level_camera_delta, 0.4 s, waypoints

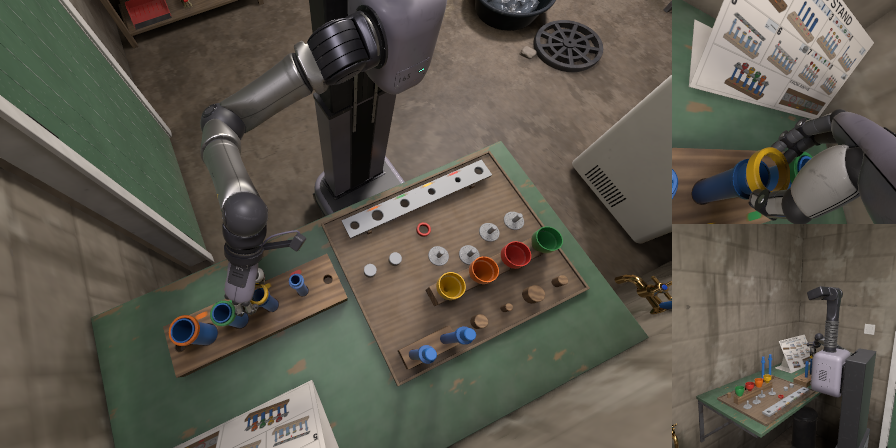R -179 677 116, 1 100 1, -33 1 -94, 35, tips 12 14 104, 20 62 105, 5 62 105, -8 36 47. Base. Camera 869, -3 93 36, 100 3 0

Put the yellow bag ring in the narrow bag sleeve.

R499510499498500502486t502517497i499492499m500491498r500500500 B500500500
